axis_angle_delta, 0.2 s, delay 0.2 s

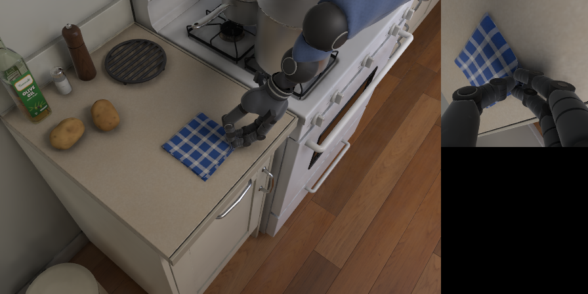R 840 -10 939, 33 34 -88, -60 -64 -48, 0, tips 0 -10 177, 15 9 178, -15 4 178. Camera 498 475 1768, 35 -44 -83, -78 -63 0

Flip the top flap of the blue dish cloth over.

position: 1.1 1.0 1.3; thumb: 0.0 0.7 -0.2; index: 0.0 -0.7 -0.2; middle: 0.0 -0.5 -0.2
